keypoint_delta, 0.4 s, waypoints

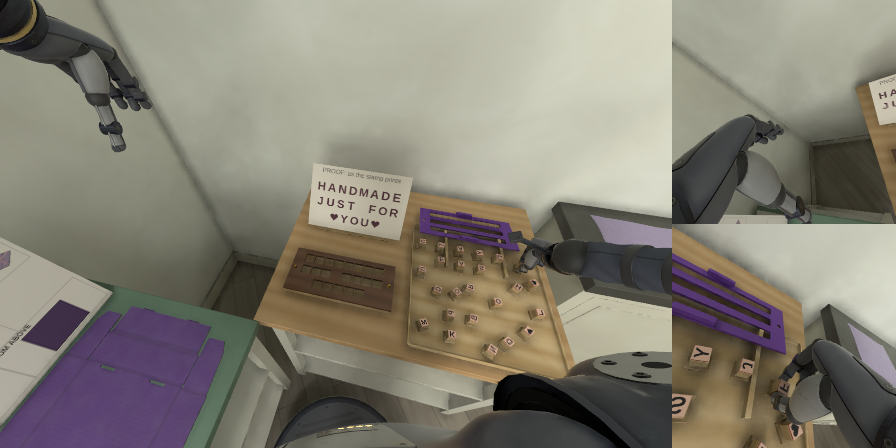R 520 631 374, 0 100 0, 54 0 84, 4, tips 15 33 124, 16 61 125, 7 44 65, -10 41 58, -22 40 53. L -300 191 357, 0 100 0, 21 0 -98, 96, tips 15 12 123, 21 -106 124, 4 -106 125, -13 -107 122, -28 -104 102. Base. Camera 666, 0 77 64, 100 0 0

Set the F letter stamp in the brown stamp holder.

R467454499505499504496499498t502515495i502485495m500500498r500500500l500501499 L500500500 B500500500
